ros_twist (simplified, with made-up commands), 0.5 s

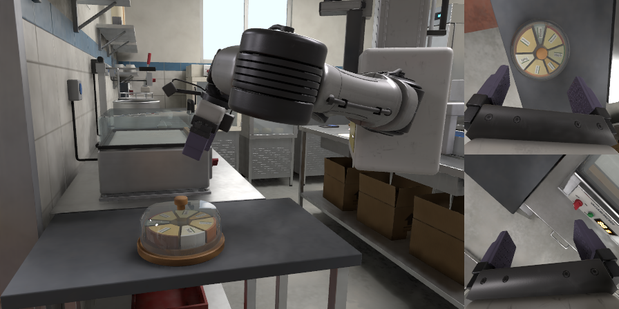R 375 -273 1206, 20 54 -82, 98 -17 12, 94. L 420 282 1114, 37 6 -93, 16 -99 0, 94. Base. Camera 150 990 1249, 26 -95 -20, -96 -27 1

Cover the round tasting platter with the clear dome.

right_twist: {linear: {x: 0.000, y: 0.000, z: 0.000}, angular: {x: 0.00, y: 0.00, z: 0.00}}
right_gripper: {position: 0.094}
left_twist: {linear: {x: -0.022, y: -0.002, z: 0.002}, angular: {x: 0.00, y: 0.00, z: 0.00}}
left_gripper: {position: 0.094}
cmd_vel: {linear: {x: 0.000, y: 0.000}, angular: {z: 0.000}}
